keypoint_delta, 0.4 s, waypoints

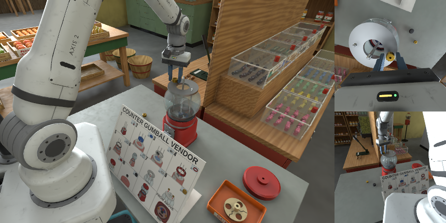R 42 391 722, 0 100 0, -93 0 37, 32. Base. Camera 722, 1 63 78, 100 -2 0

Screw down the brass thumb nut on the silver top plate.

R500500500500500539501500462 B500500500
